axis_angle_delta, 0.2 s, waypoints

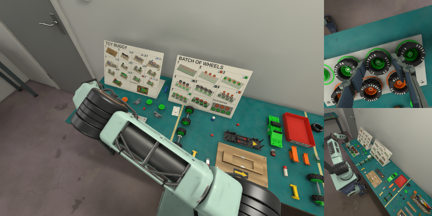R 268 590 41, -1 0 -100, -1 100 0, 63. Base. Camera -13 160 767, 53 20 -82, 35 -94 0

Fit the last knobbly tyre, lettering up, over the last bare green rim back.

position: 0.0 0.0 0.4; rotation: 0.38 -0.68 0.63 0.1; gripper: 6.9
base: 0.0 0.0 0.0
